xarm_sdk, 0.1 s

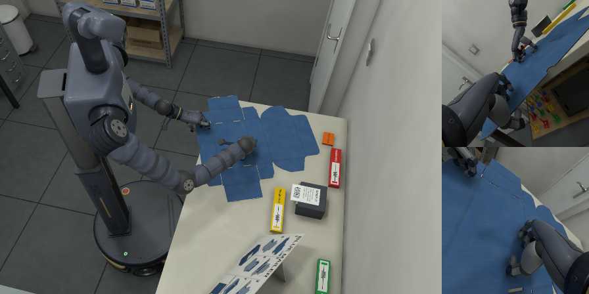R 567 -14 -1, 2 0 -100, 34 94 1, 27, tips 15 17 106, 16 76 107, 6 44 75, -10 40 66, -21 39 59. L 397 139 -6, 47 -9 -88, -82 32 -47, 28, tips 16 -17 107, 16 -76 107, 6 -44 74, -10 -40 66, -21 -39 59. Base. Camera 303 -999 1437, 9 58 -81, 99 -15 1
right.set_servo_cartesian([567.1, -14.1, -1.2, 179.3, 0.9, 159.9])
right.set_gripper_position(243)
right.move_thumb(15.3, 17.4, 106.4)
right.move_index(16.2, 76.2, 107.3)
right.move_middle(6.0, 43.6, 74.6)
right.move_ring(-9.9, 40.3, 65.9)
right.move_little(-21.5, 39.1, 59.4)
left.set_servo_cartesian([397.2, 139.0, -5.8, -151.7, 4.3, -108.8])
left.set_gripper_position(245)
left.move_thumb(15.8, -17.3, 106.9)
left.move_index(16.2, -76.4, 107.4)
left.move_middle(6.2, -43.5, 74.4)
left.move_ring(-9.9, -40.0, 65.9)
left.move_little(-21.0, -39.5, 59.4)
base.move(0.0, 0.0, 0.0)

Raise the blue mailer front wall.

right.set_servo_cartesian([562.1, -16.5, -20.4, 179.9, 0.0, 159.5])
right.set_gripper_position(311)
right.move_thumb(23.2, 12.5, 107.4)
right.move_index(14.2, 83.1, 110.3)
right.move_middle(6.1, 43.6, 74.7)
right.move_little(-21.3, 39.1, 59.5)
left.set_servo_cartesian([408.5, 127.4, 11.3, -154.9, 3.6, -108.8])
left.set_gripper_position(247)
left.move_thumb(16.6, -16.7, 107.0)
left.move_index(16.2, -76.5, 107.5)
left.move_middle(6.2, -43.5, 73.7)
left.move_ring(-10.7, -40.3, 65.9)
left.move_little(-20.6, -39.5, 59.5)
